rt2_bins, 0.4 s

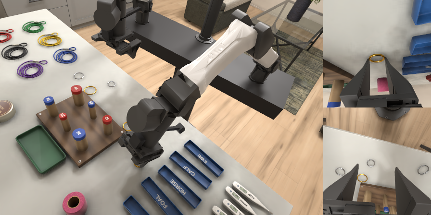R 369 -134 136, 1 0 -100, 0 100 0, 75. L 615 139 14, 51 -14 -85, 26 97 0, 32. Camera 853 284 574, -60 -28 -75, -56 81 14

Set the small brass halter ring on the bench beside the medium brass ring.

0 128 128 128 128 128 128 0 99 119 145 129 130 119 181
